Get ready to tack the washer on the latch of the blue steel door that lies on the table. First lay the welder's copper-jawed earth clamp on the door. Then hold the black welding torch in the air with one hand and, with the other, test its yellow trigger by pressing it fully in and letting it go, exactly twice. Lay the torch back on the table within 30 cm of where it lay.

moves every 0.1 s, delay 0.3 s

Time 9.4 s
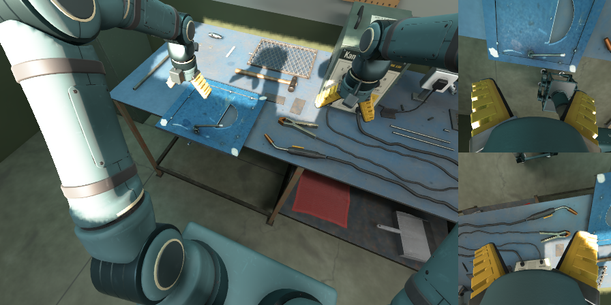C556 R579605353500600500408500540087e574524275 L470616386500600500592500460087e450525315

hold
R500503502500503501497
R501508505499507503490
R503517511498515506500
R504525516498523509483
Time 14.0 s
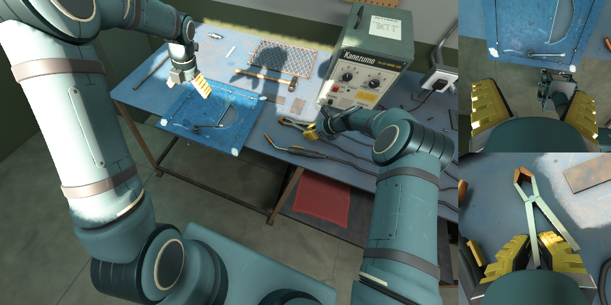C556 R586672389455582536562500579008e589583306 L470616386500600500592500460087e451525315

R499495499
R498488498
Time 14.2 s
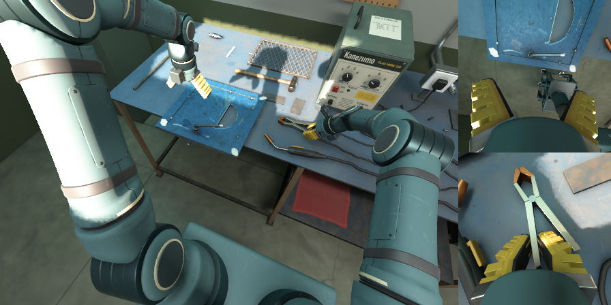C556 R586672389455582536562500579008e589583306 L470616386500600500592500460087e451525315

R498480498
R499476498
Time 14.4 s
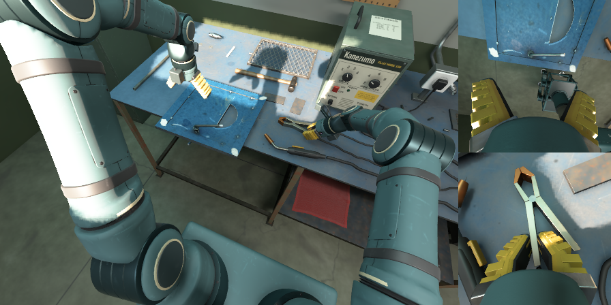C556 R585672389455582535562500578008e588582306 L470616386500600500592500460087e450525315

R499477497
R499483498
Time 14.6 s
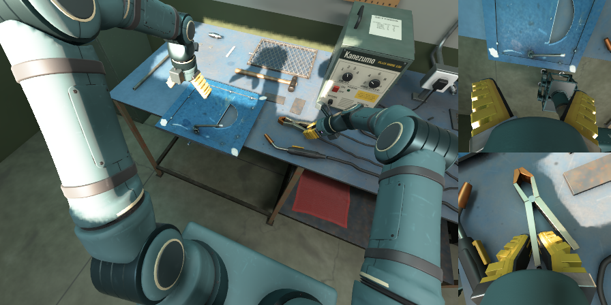C556 R585668388455582535562500578007e588578305 L470616386500600500592500460087e450525315

R500489499
R500495499
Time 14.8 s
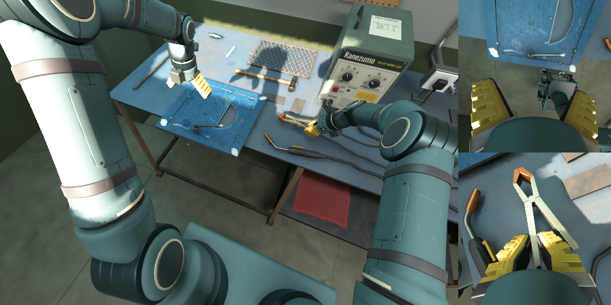C556 R585664388455582535562500578007e588576305 L470616386500600500592500460087e450525315

hold
R500499500
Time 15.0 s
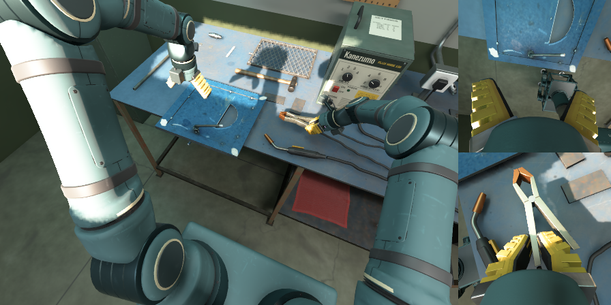C556 R585661388455582535562500578007e588572304 L470616386500600500592500460087e450525315

hold
R499499500
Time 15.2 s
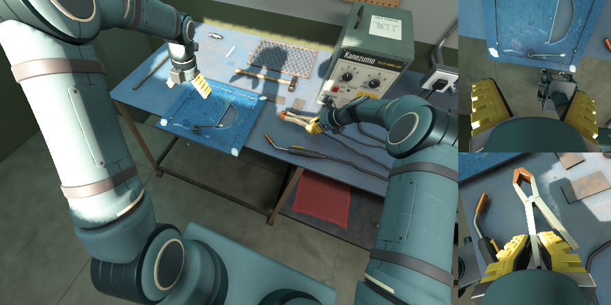C556 R585660388455582535562500578007e588572304 L470616386500600500592500460087e450525315

R493497501501501500500
R485493503501503500500
R472488506500505500500
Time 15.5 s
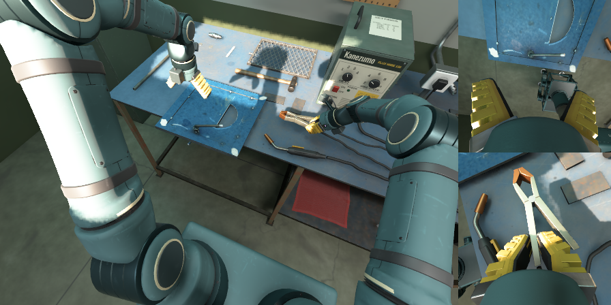C556 R585660388455582535562500578007e588572304 L470616386500600500592500460087e450525315

R461485508500507500500
R454484509500508500500
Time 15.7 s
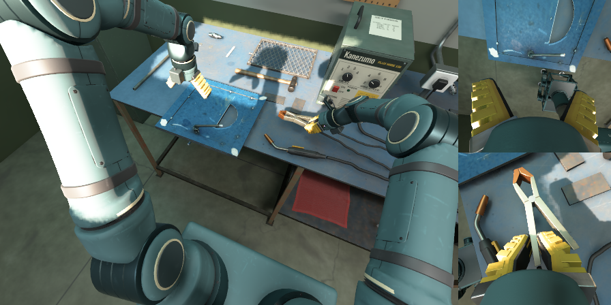C556 R582659388456582537563500577007e587570304 L470616386500600500592500460087e450525315

R452485509500508500500
R451490509500508500500
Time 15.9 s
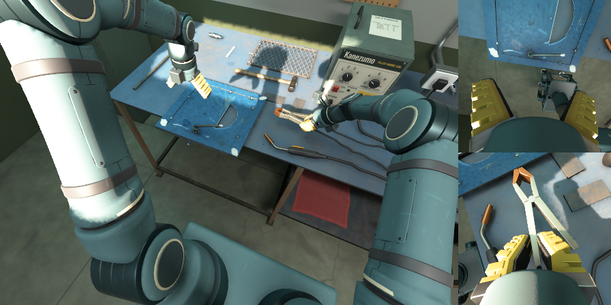C556 R574656390458582538567500574007e582566304 L470616386500600500592500460087e450525315

R451496509500509500500
R449500510501509501500
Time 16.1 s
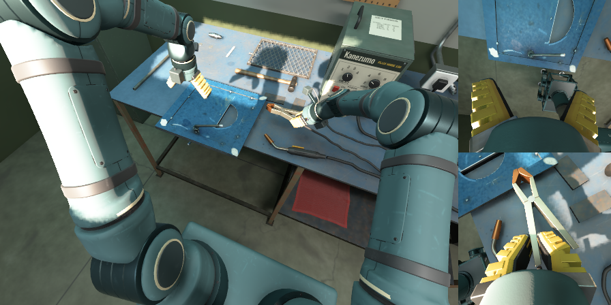C556 R564653392460582541571500570007e576562305 L470616386500600500592500460087e450525315

R449502510501508500500
R448502510500508500500
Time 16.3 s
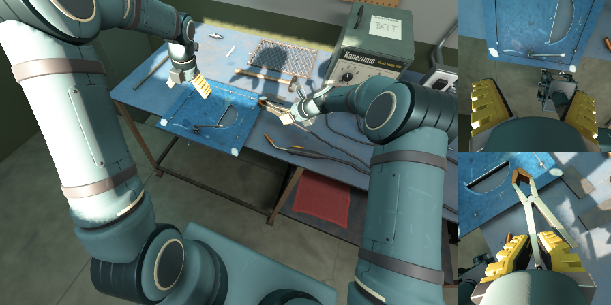C556 R553652394463582543576500565007e568560306 L470616386500600500592500460087e450525315

R448503510500508500500
R450503510501508500500
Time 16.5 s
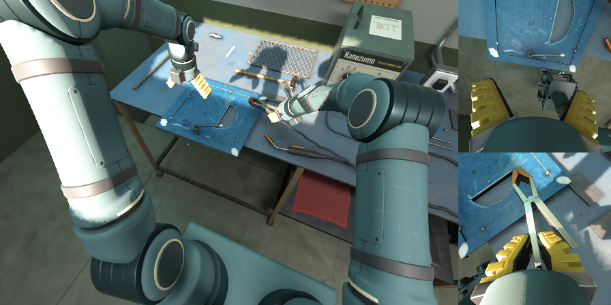C556 R543653395465582546580500561007e561560307 L470616386500600500592500460087e450525315

R450504510501508500500
R453504510501507500500
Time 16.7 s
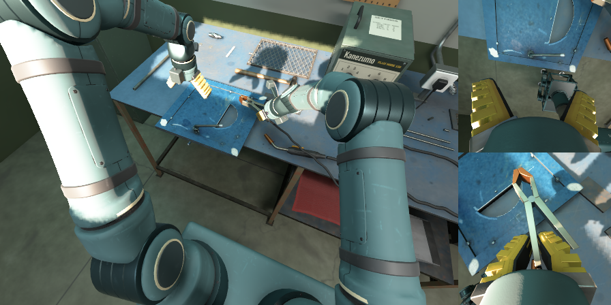C556 R532653398468582547583500556007e552561309 L470616386500600500592500460087e451525315

R458508508500506500500
R468513506500504500500
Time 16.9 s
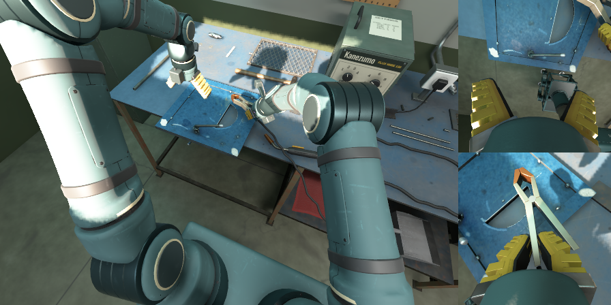C556 R521654400471582549586500551007e542563309 L470616386500600500592500460087e450525315

R479518504500502500500
R489519502
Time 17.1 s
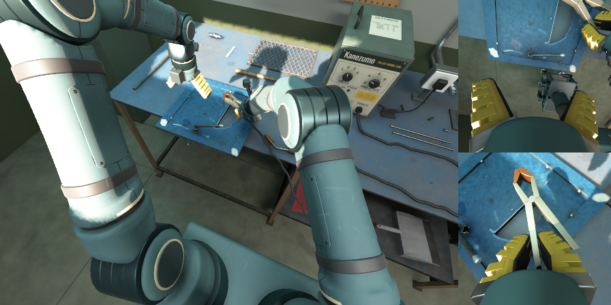C556 R512656402473582551588500547007e533566309 L471616386500600500592500460087e451525315

R493519501
R497516500
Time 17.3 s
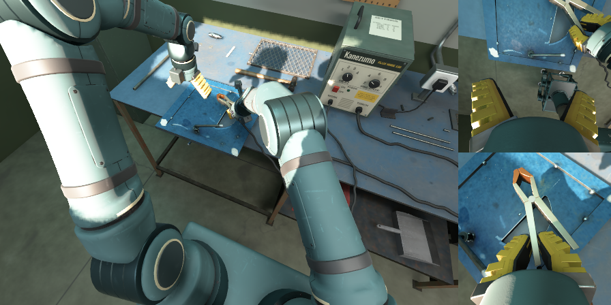C556 R507660403474582551589500545007e528571309 L470616386500600500592500460087e451525315

R499513500
R500509500
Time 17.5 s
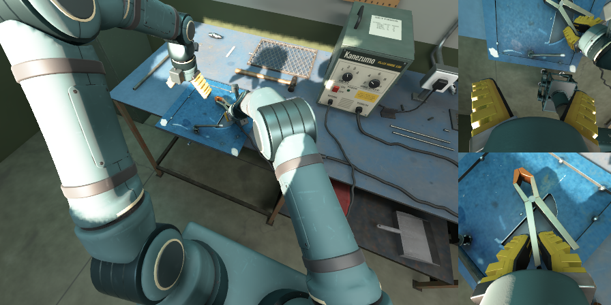C556 R505664403474582551589500545007e527574310 L470616386500600500592500460087e450525315

R501507500
hold
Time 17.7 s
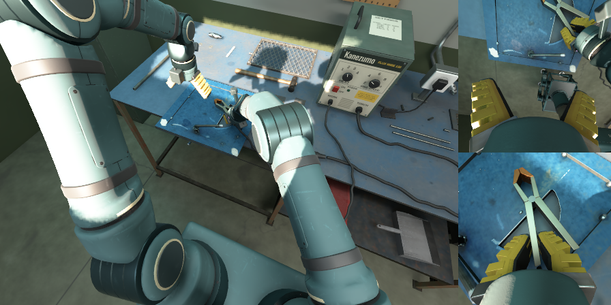C556 R505667403474582551589500545007e527577311 L470616386500600500592500460087e450525315

R501503499500501500500
hold
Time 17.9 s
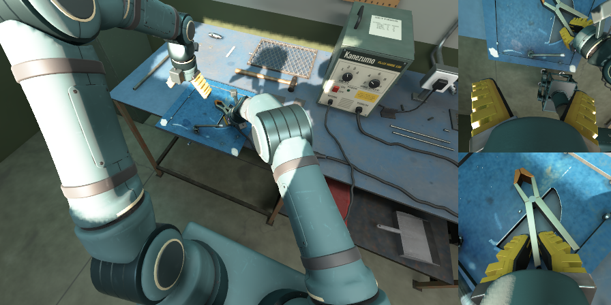C556 R505668403474582551589500545008e528577311 L470616386500600500592500460087e450525315

hold
R500502500499500500524
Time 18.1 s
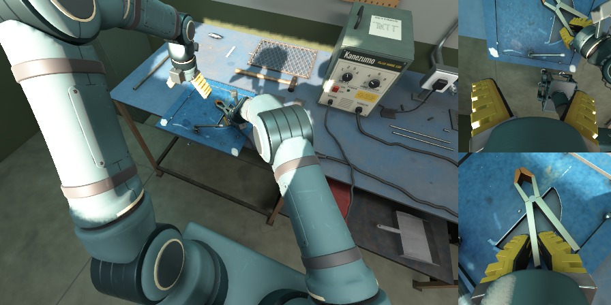C556 R505668403474582552589500545008e528577311 L470616386500600500592500460087e450525315

R500501500
hold
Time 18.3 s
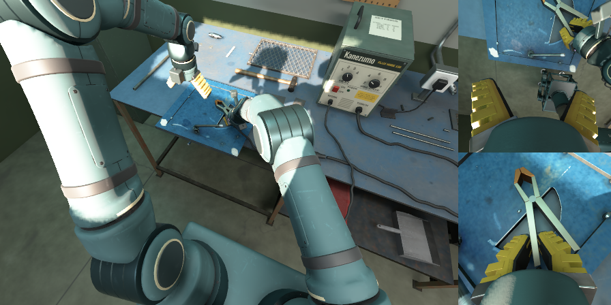C556 R505668403474581552589500545008e528577311 L470616386500600500592500460087e450525315

hold
R500500500
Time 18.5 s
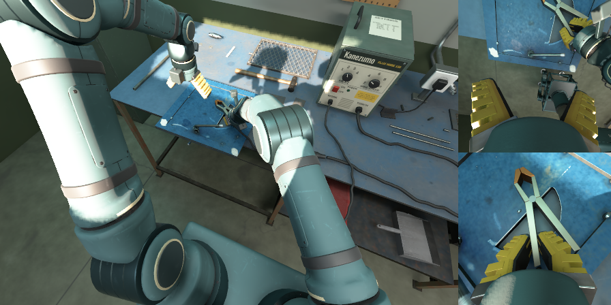C556 R505668403474582552589500545008e528578311 L470616386500600500592500460087e450525315

R500498500
R501494498
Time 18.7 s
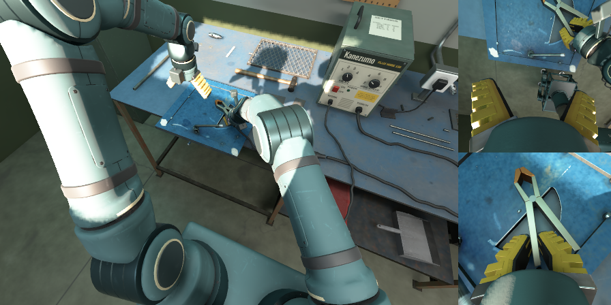C556 R505669403474582551589500545030e528578311 L470616386500600500592500460087e450525315

R502489496
R503479494
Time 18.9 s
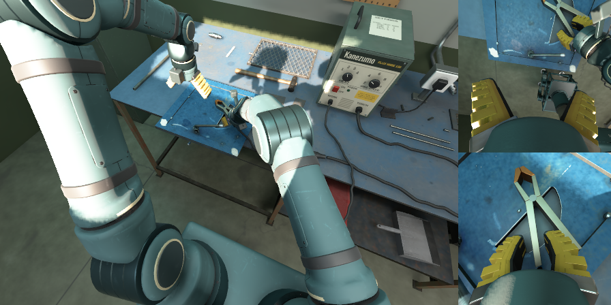C556 R505668403474582551589500545032e528577311 L470616386500600500592500460087e450525315

R506473491500499499500
R515474486498495498500
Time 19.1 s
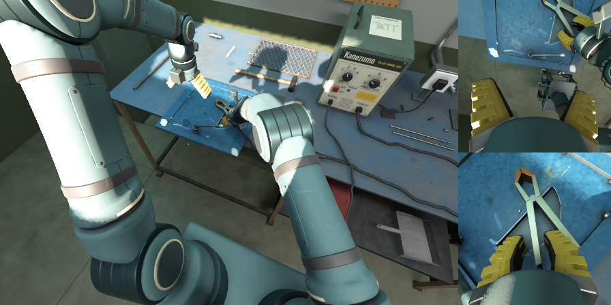C556 R505666402474582551589500545032e528575310 L470616386500600500592500460087e450525315

R525481482497491496504
R538490478495486494500
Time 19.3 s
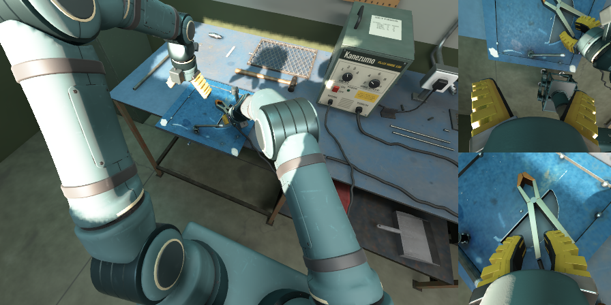C556 R507661400474582551589500545032e529569309 L470616386500600500592500460087e450525315

R547496474493482492507
R553499472492480491500
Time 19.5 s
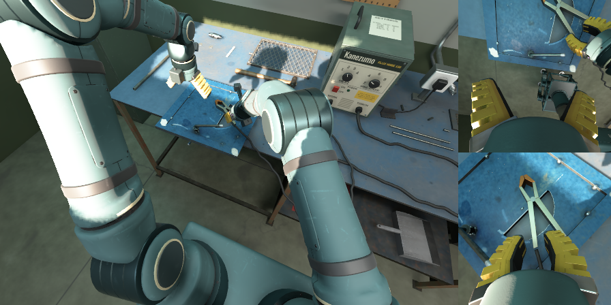C556 R512656397474584548586498551032e533563308 L470616386500600500592500460087e451525315

R555500471492479491504
R555500471492479491500
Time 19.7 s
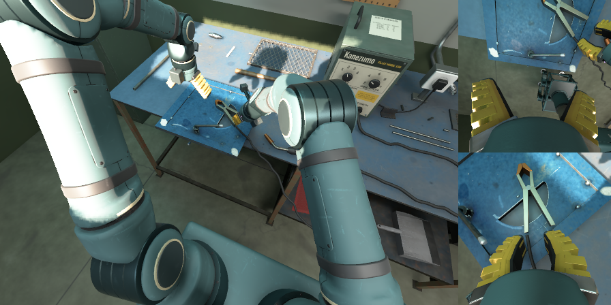C556 R521655391473587541579496561038e540558307 L470616386500600500592500460087e450525315

R554500472492479491500
R555500472492479491500
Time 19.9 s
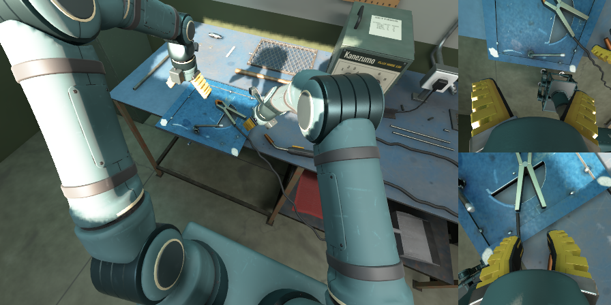C556 R533655385473591532569495572044e546555306 L470616386500600500592500460087e450525315

R554501472492479491505
R553501472493480491500
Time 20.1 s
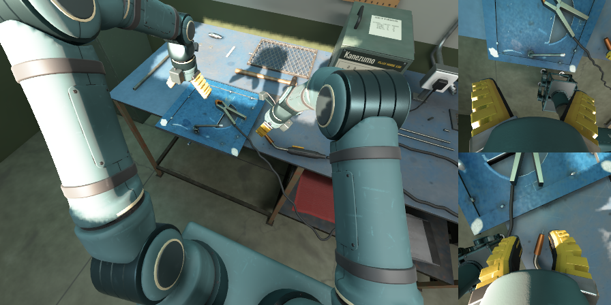C556 R544655379475594524557494582044e552553305 L470616386500600500592500460087e450525315

R550501473493481491500
R539500480495485493500
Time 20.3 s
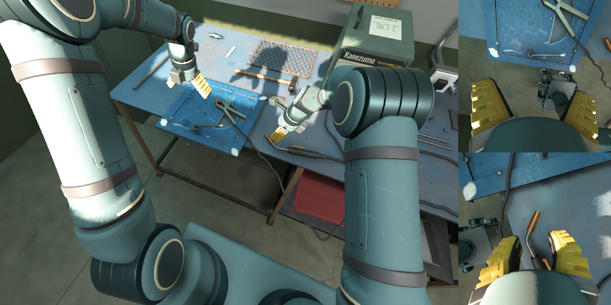C556 R555655374478596515543496590050e557552304 L470616386500600500592500460087e450525315

R525500487496490495500
R512500494
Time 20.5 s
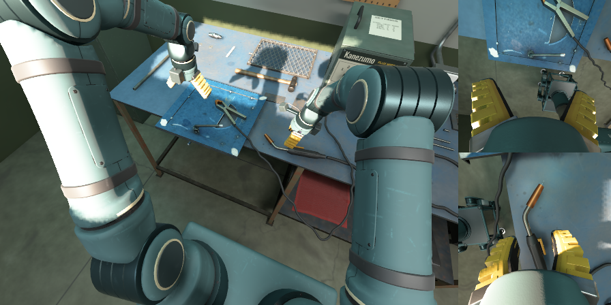C556 R563655369482598510533497594050e559551303 L470616386500600500592500460087e450525315

hold
R500500500
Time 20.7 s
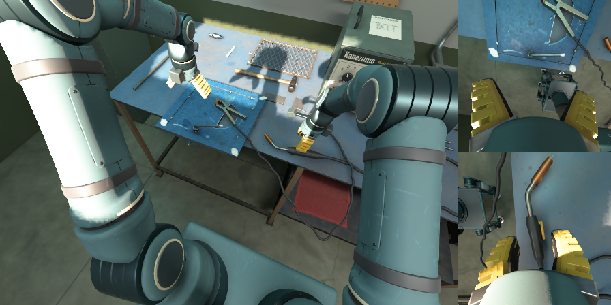C556 R572655365486599504522499598051e563550302 L470616386500600500592500460087e450525315

hold
R501501500
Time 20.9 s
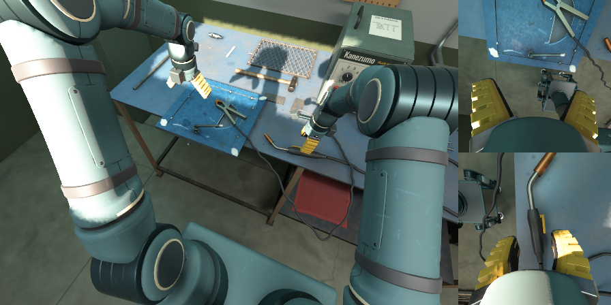C556 R573655364487599503521500598051e563550302 L470616386500600500592500460087e450525315

R505505499499500498500
R510510498499500496500
R517517496499500493500
R522522495498501492500
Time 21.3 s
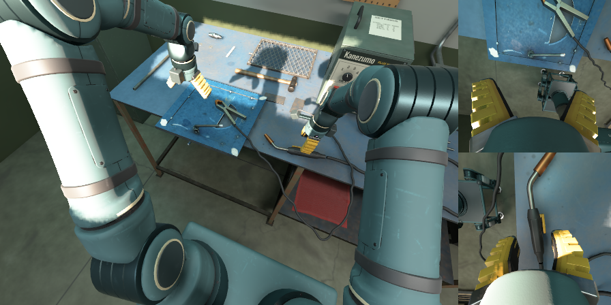C556 R573655364487599503521500598051e563551303 L470616386500600500592500460087e450525315

R519523496498501493500
R513522498499501495500
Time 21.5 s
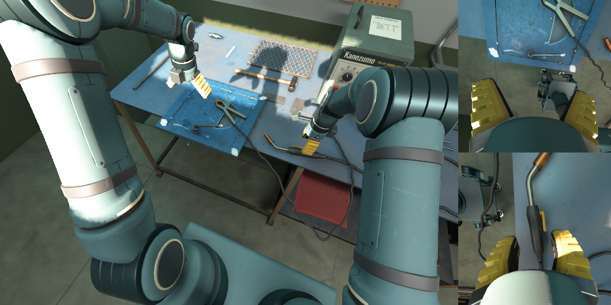C556 R575657364489599502521500598051e563551303 L470616386500600500592500460087e450525315

R506521499500500497500
R502520499
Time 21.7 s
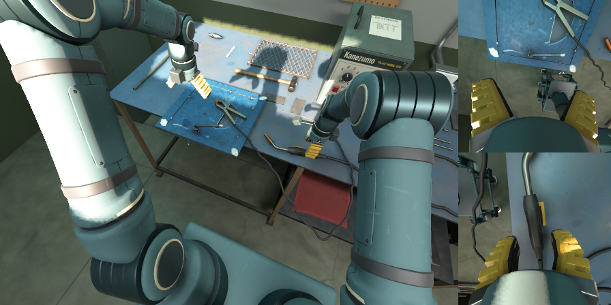C556 R580663363496600500522501598051e562556306 L470616386500600500592500460087e450525315

R500516499
R500511500
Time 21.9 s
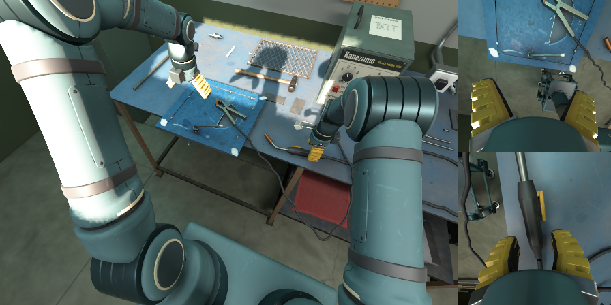C556 R583667362499600500523500597051e561559307 L470616386500600500592500460087e450525315

R500506500
hold
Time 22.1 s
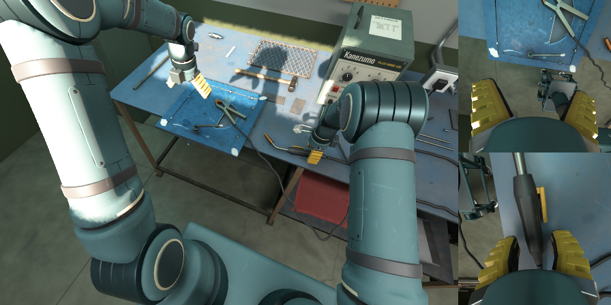C556 R583672362500600500522500598051e562562308 L470616386500600500592500460087e450525315

hold
R500500500500500500490
